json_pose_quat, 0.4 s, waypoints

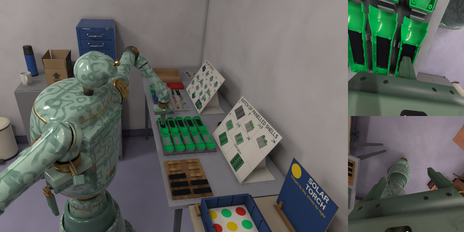R 238 -364 317, 1 1 -100, -43 -90 -1, 110. L 239 524 40, 0 0 -100, -90 -43 0, 0. Base. Camera 601 -789 895, -19 84 -51, 97 25 6
{"right": {"position": [0.238, -0.364, 0.317], "rotation": [0.005, -0.975, 0.220, -0.006], "gripper": 0.110}, "left": {"position": [0.239, 0.524, 0.040], "rotation": [0.001, 0.845, -0.534, -0.002], "gripper": 0.000}, "base": [0.000, 0.000, 0.000]}

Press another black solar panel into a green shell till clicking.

{"right": {"position": [0.237, -0.364, 0.317]}, "left": {"position": [0.239, 0.525, 0.027], "rotation": [0.000, 0.845, -0.535, -0.002]}}
